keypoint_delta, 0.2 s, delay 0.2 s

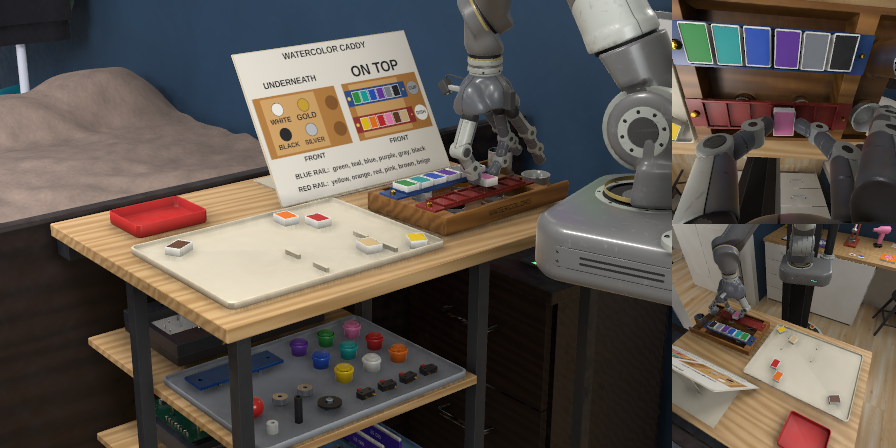R 256 558 1911, 3 100 2, 77 -4 64, 26, tips 0 -26 176, 30 118 163, 0 24 178, -30 113 166. Camera 639, 0 33 95, 100 1 0

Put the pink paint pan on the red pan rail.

R499503499511499510489500491t500503500i500500499m500497499r500500500
